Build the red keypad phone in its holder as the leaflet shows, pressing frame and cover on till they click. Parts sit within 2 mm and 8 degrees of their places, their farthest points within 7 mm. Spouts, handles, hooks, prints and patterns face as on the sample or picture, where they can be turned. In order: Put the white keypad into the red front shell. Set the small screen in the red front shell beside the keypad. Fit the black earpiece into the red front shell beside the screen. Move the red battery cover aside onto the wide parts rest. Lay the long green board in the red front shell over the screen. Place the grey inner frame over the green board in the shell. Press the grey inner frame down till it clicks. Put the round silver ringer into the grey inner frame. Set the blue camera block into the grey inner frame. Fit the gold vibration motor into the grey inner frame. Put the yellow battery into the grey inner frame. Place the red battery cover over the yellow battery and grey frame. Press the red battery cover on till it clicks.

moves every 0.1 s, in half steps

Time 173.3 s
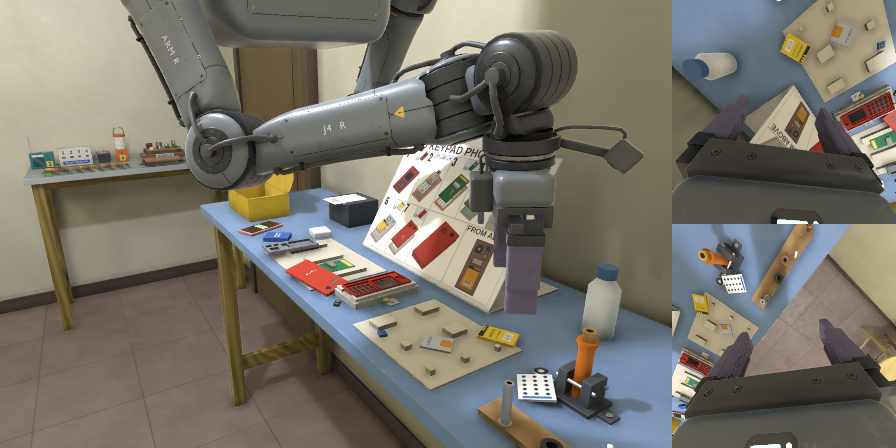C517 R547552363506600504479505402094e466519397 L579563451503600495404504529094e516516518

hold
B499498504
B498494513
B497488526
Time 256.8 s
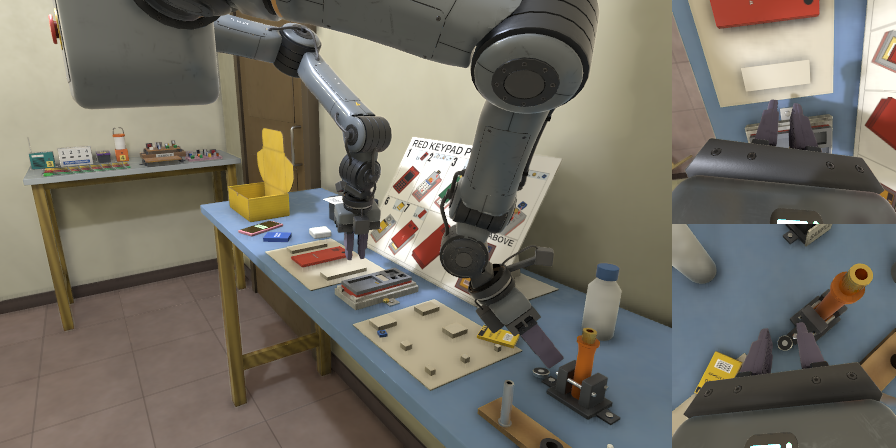C517 R582603406562577486496486401036e545492362 L508596499496597524598500518020e477481526

L498498513502534499500e492494515
L497498511500534500500e485506524
L495498512500536500500
L497498511502536499500e488498520
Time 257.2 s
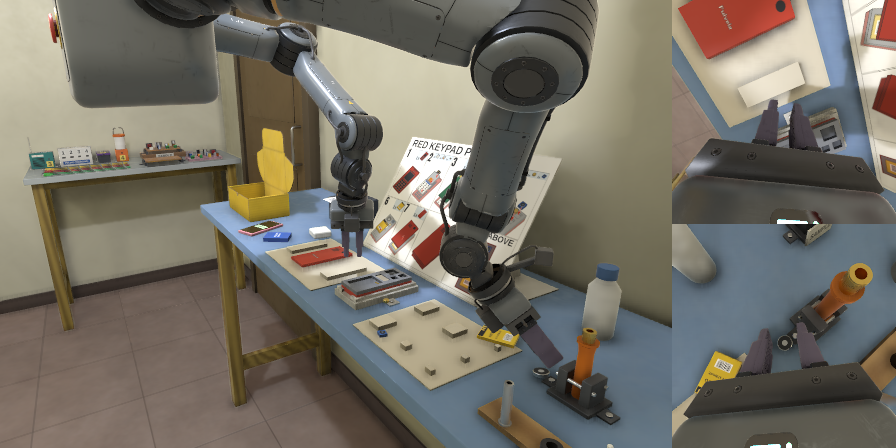C517 R582603406562577486496486401036e545491362 L507596502503597525600500491020e474480530

L497498511502534499500e486502521
L497500506500520500500e490504515
L499500503500506500500
hold
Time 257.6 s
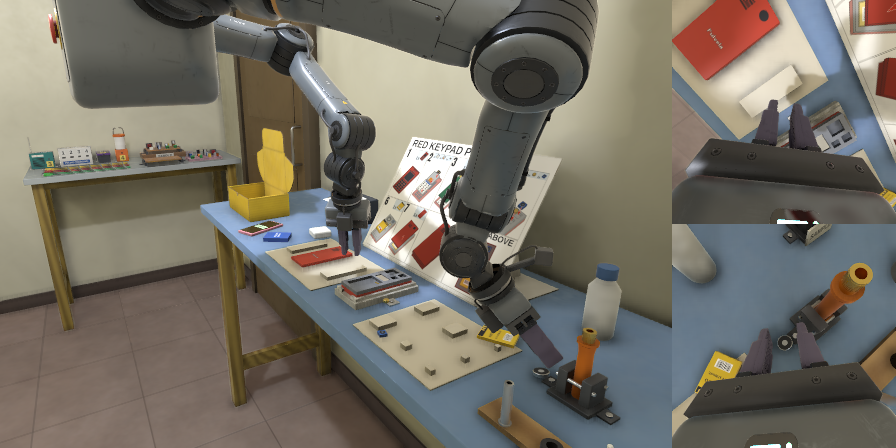C517 R582603406562577486496486401036e545492362 L507596504507597525597500475020e472480533

hold
R500500500 L497500504502516499500
L496498509502532499500
L495498512502536499500e482498525
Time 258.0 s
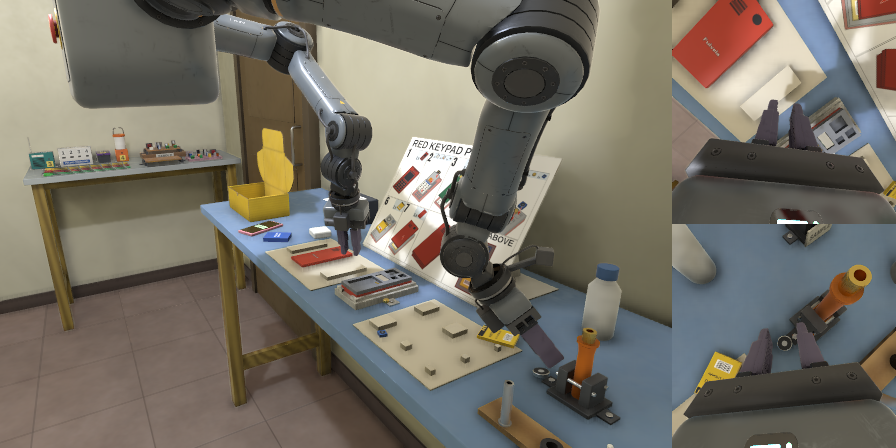C517 R582603406562577486496486401036e545492362 L507596504511596525593499463020e471479534

L497498511502536499500e476506531
L496498509502536499500e476504528
L497498511502536499500e476500528
L497498511502536499500e471506531
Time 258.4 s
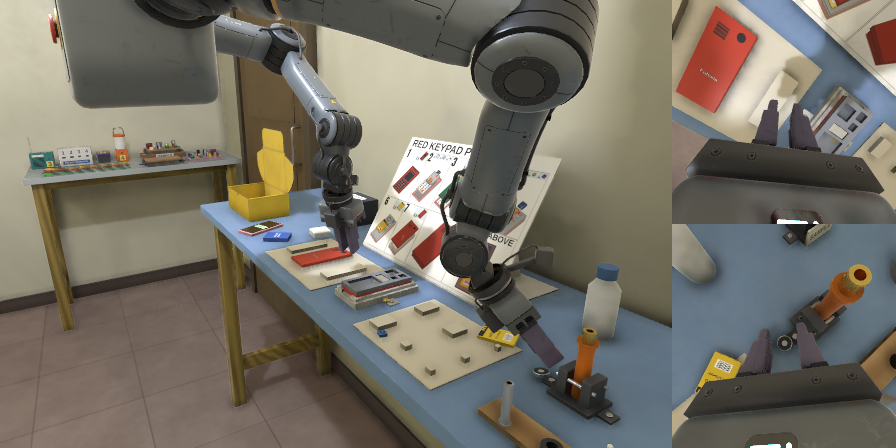C517 R582603406562577486496486401036e545492362 L506595507518596522579500439020e466480541

L496498509500536500500e466508534
L496498509500536500500e466504534
L496498509501536497500e468500530
L495498507501536497500e468502528
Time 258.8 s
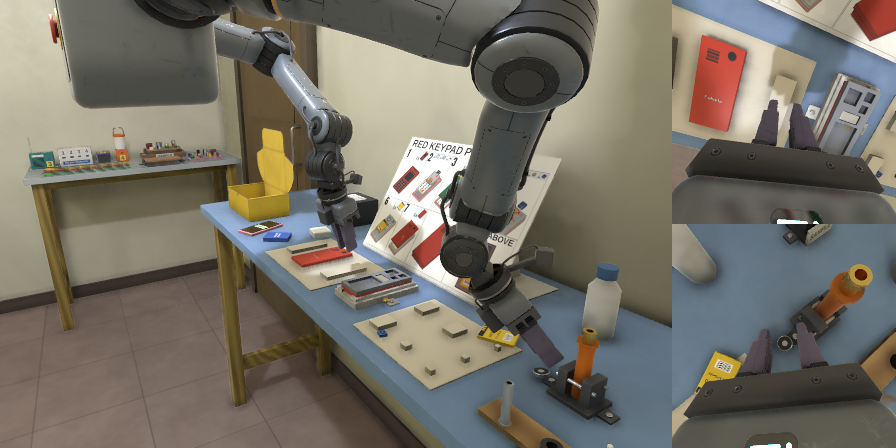C517 R582603406562577486496486401036e545492362 L505595509524596517559500420020e459481548

L496498509501536497500e465502528
L496498509499536498500e467496527
L496498509499536498500e466498525
L494498510502536499500e460504528
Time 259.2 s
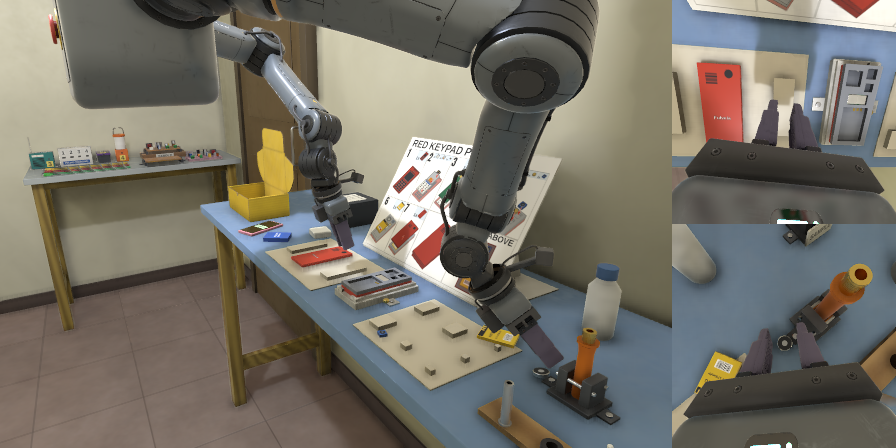C517 R582603406562577486496486401036e545492362 L504594511529595510535499406020e452480554

L493498508502536499500e465502523
L495498507499536498500e464502521
L496498509499536498500e462502522
L494498510499536498500e466496520
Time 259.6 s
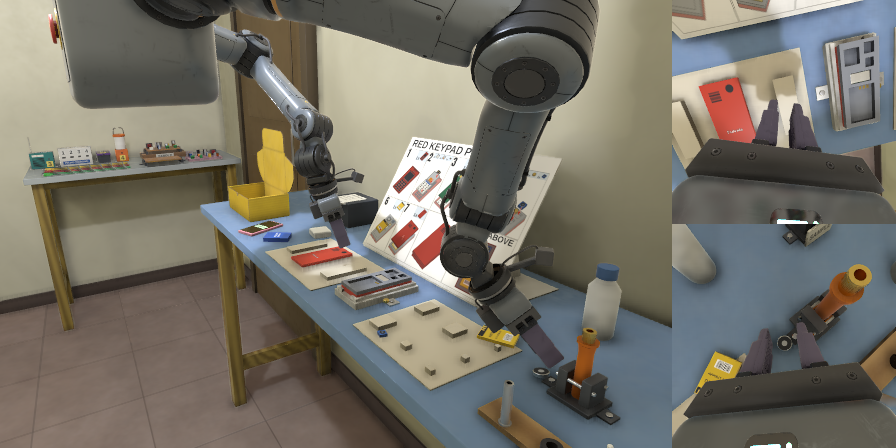C517 R582603406562577486496486401036e545492362 L502594513531595502508500400020e443481559

L495498507501536497500e466500518
L495498507501536497500e465504516
L493498508499536498500e471500513
L493498508499536498500
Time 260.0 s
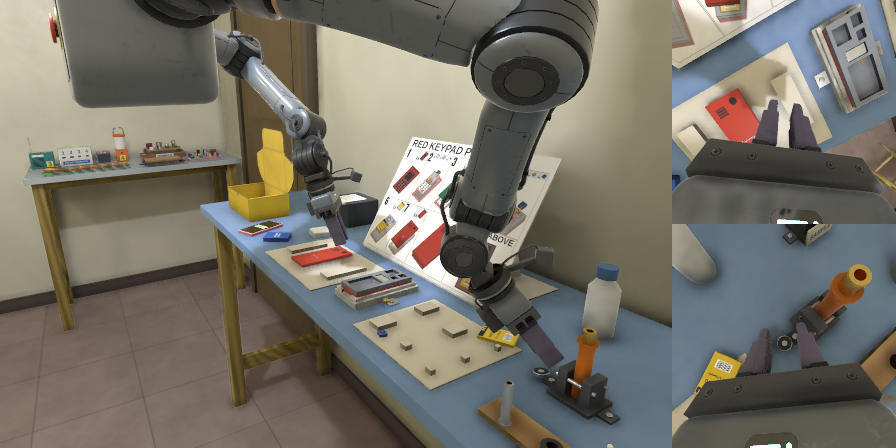C517 R582603406562577486496486401036e545492362 L501593514532594493481500402020e437481562

L493498508499536498500e476498510
L493498508499536498500e473504510
L491498509499536498500e480498508
L493498508499536498500e488492507
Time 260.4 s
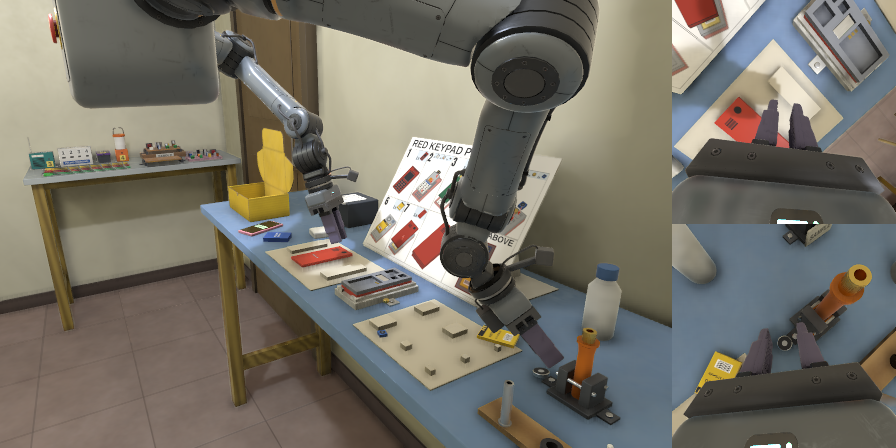C517 R582603406562577486496486401036e545492362 L499593516531594484454500411020e432480564

L493498508499536498500e487498505
L491498509499536498500e484506504
L491500509500534500500e490502503
L494500506500526500500
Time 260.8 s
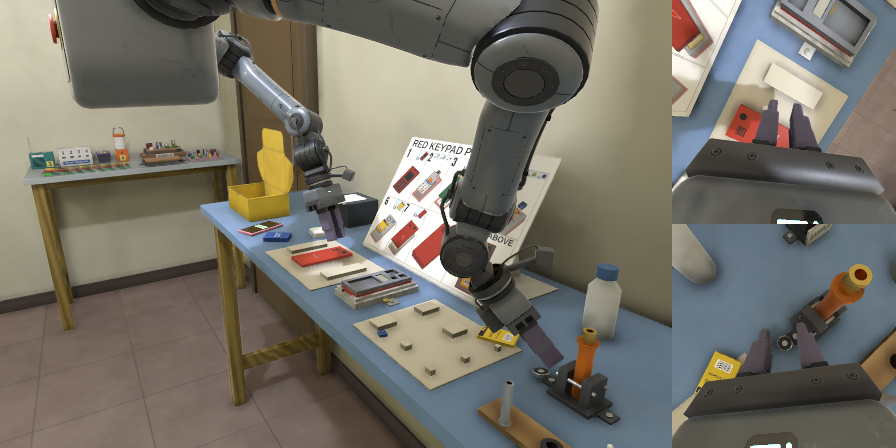C517 R582603406562577486496486401036e545492362 L498592518526593476432500427020e429480565

L497498504499520498500
L496498502499516498500
L497500504500512500500
L499500503
